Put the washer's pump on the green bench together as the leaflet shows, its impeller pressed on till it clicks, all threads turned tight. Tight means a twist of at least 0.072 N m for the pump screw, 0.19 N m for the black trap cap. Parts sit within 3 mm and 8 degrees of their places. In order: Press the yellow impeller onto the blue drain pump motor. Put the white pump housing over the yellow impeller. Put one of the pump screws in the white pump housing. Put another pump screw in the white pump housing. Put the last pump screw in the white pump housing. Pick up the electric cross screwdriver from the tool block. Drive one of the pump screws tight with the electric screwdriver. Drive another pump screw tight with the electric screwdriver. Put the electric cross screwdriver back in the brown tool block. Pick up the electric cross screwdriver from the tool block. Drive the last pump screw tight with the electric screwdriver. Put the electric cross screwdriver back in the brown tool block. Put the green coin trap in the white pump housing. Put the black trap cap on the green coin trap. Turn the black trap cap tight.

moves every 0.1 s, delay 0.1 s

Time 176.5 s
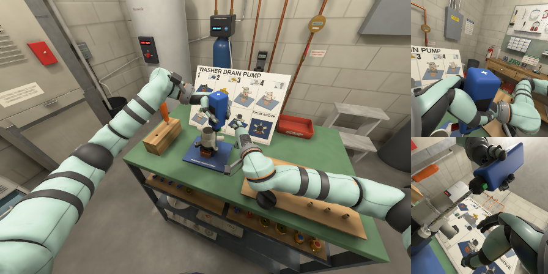C543 R528591351492566575495425566060t512503605i520575606m506575605e602576275 L514561339549551430418499442028t514485604i521448604m506442605e426570309 E510532

L499502499
hold
hold
hold
L499503500
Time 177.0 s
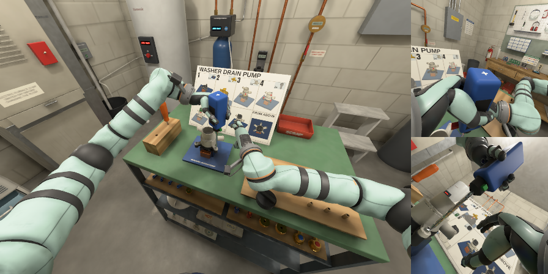C543 R528591351492566575495425566060t512503605i520575606m506575605e602576275 L514561339549551430418500442028t514485604i521448604m506442605e426571309 E510532

hold
Lt499475493i497511497
hold
hold
hold
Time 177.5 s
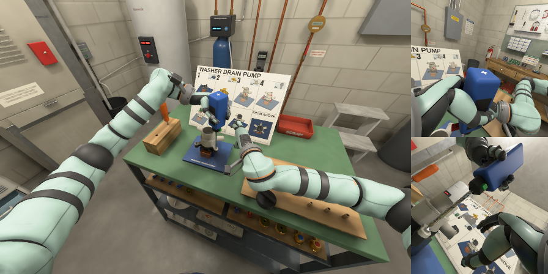C543 R528591351492566575495425566060t512503605i520575606m506575605e602576275 L514561339549551430418500442028t514485604i520447605m506442605e426571309 E510532

hold
hold
hold
hold
hold
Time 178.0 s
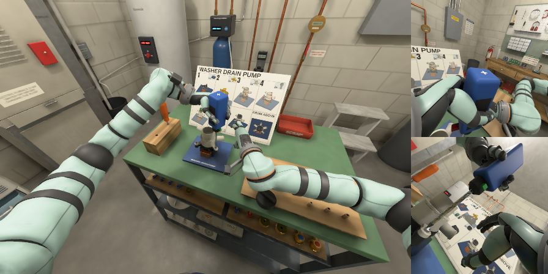C543 R528591351492566575495425566060t512503605i520575606m506575605e602576275 L514561339549551430418500442028t514485604i520447605m506442605e426571309 E510532

hold
hold
hold
hold
Lt498475493
